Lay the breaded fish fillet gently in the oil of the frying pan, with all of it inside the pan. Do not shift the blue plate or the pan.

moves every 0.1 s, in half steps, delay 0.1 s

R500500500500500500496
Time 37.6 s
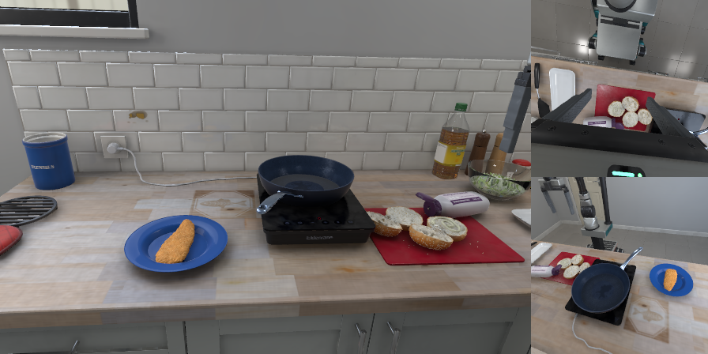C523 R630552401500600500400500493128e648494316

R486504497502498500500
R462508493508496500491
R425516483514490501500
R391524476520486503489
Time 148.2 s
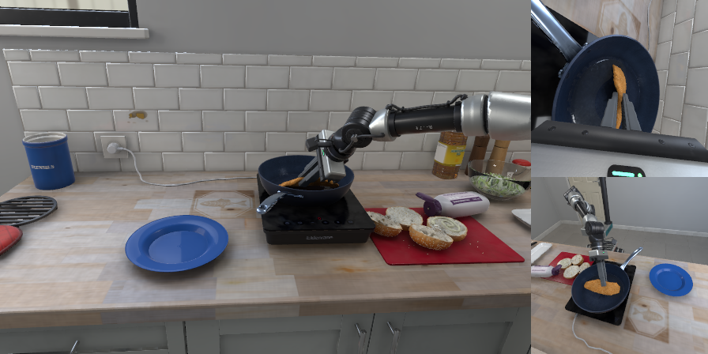C523 R529603476465573559493436576010e619535378

hold
hold
R500502502
hold
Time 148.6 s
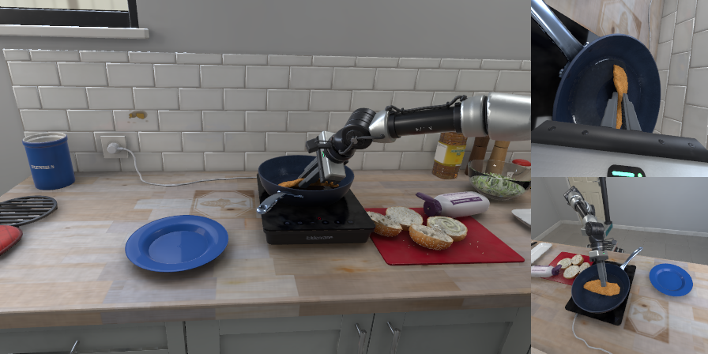C523 R529603476465573559493436576010e619535378

hold
hold
hold
hold
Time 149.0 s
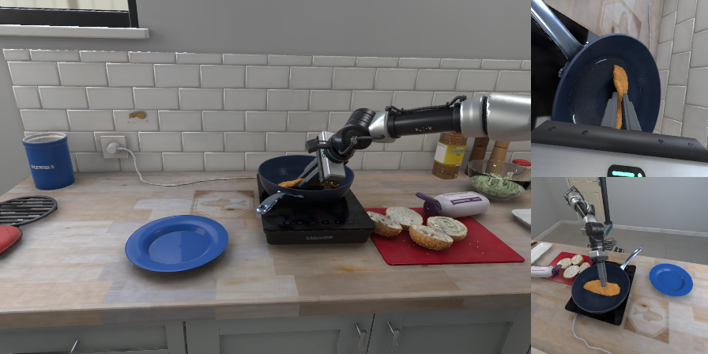C523 R529604476465573559493436576010e619535378

hold
R500500500500500500505
R500498502500500500504
R500496504500500500505
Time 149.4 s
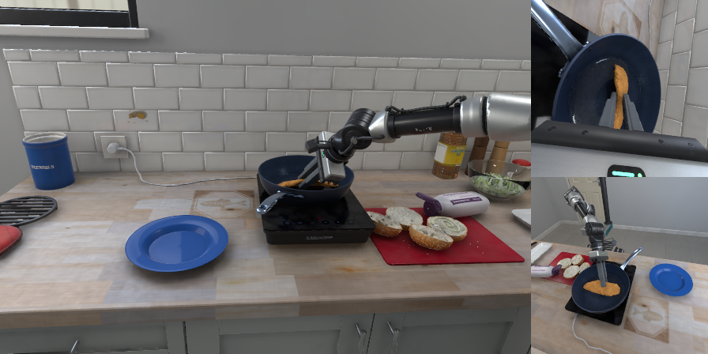C523 R529604476465573559493436576014e619535378

R500494506
R502494502500500500506
R504494496
R508494490500500500505
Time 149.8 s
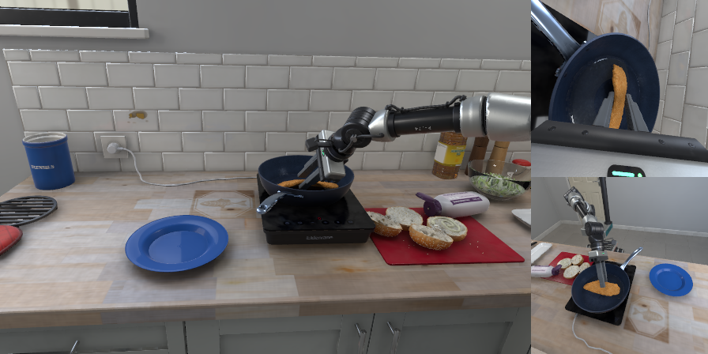C523 R529603477465573558493436576026e619535378

R511494482
R513496478
R511498474
R511498472
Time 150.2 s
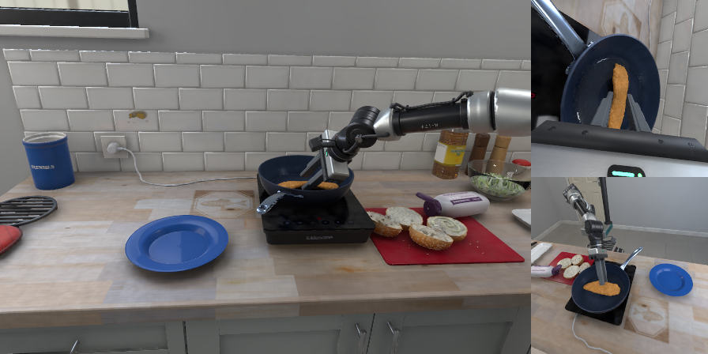C523 R531602474465573559493436576031e621532376

R511500470
R513494470e509470476
R513482472e511470476
R513462472498500500510e515466475
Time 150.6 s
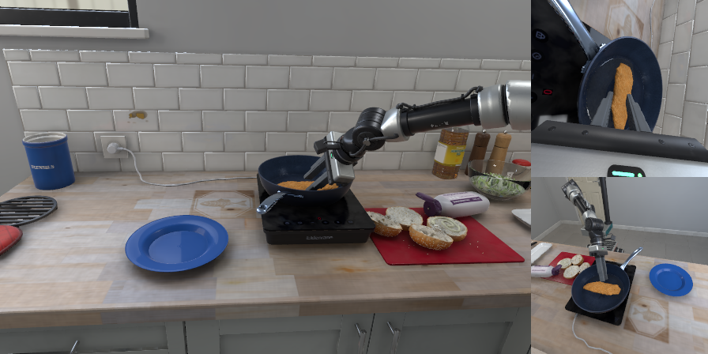C523 R533601469465573559493436576031e623527373

R517436467
R524416457498500500513
R530400447500500500500
R534392441500500500511
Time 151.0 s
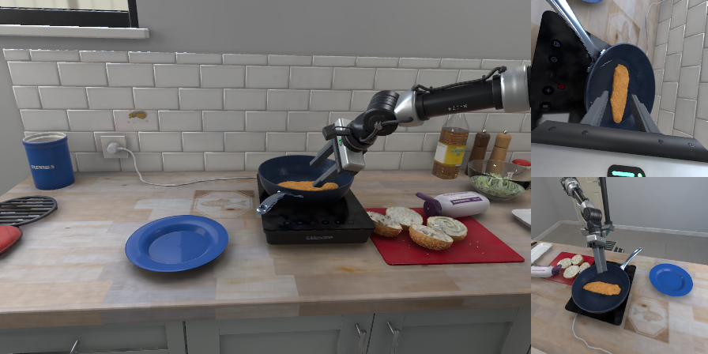C523 R537590463465573558493436576052e627520368

R536388441
R534392443500500498507
R530406449
R524424459
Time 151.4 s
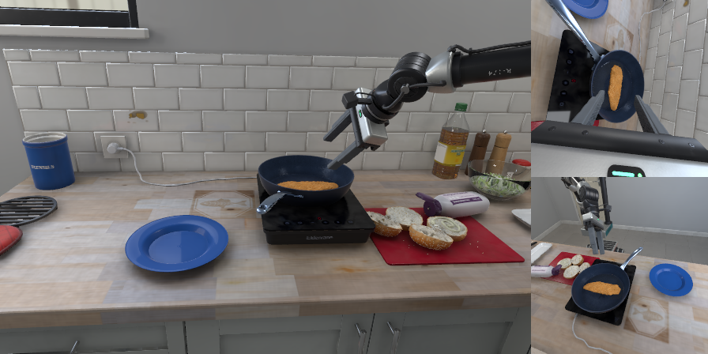C523 R543570452465573559493435576070e635509357

R515454477498500500500
R506478490
hold
hold
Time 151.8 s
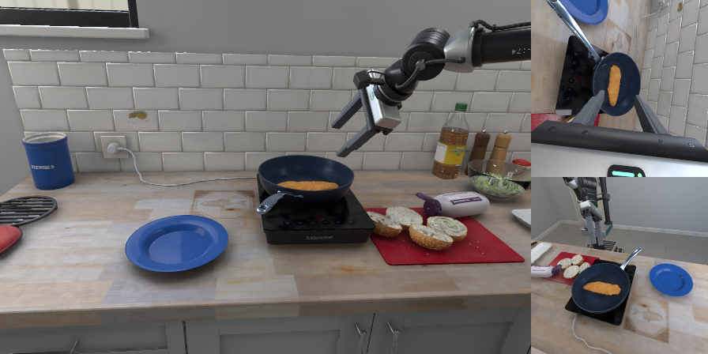C523 R545563448465573558493436576070e638505351

hold
hold
hold
hold
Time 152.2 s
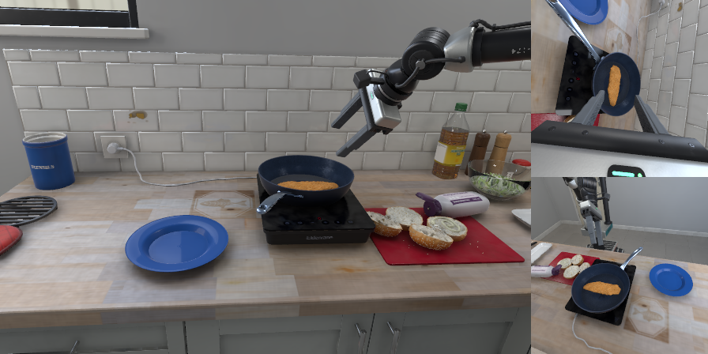C523 R545563448465573558493436577070e638505351

hold
hold
hold
hold
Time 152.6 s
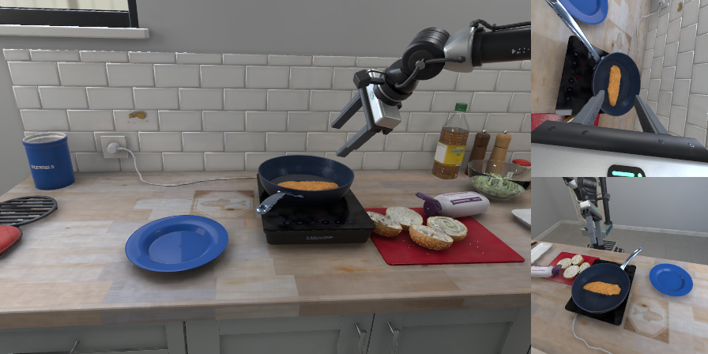C523 R545563448465573558493436577070e638505351

hold
hold
hold
hold
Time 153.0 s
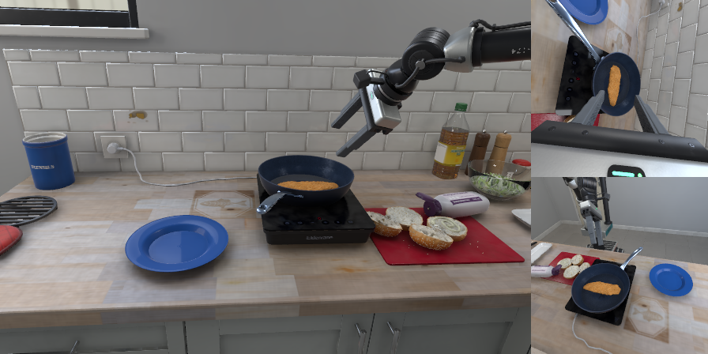C523 R545563448465573558493436577070e638505351

hold
hold
hold
hold
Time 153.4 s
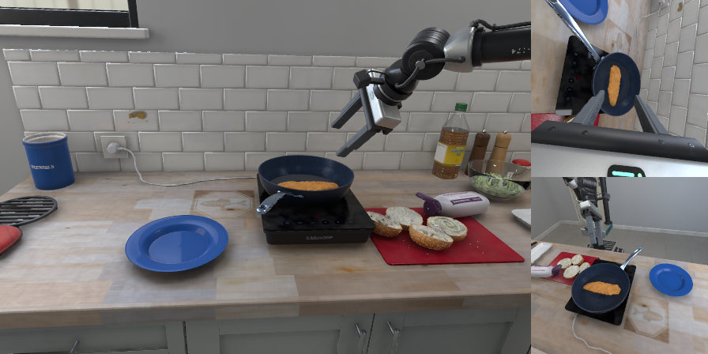C523 R545563448465573558493436577070e638505351

done
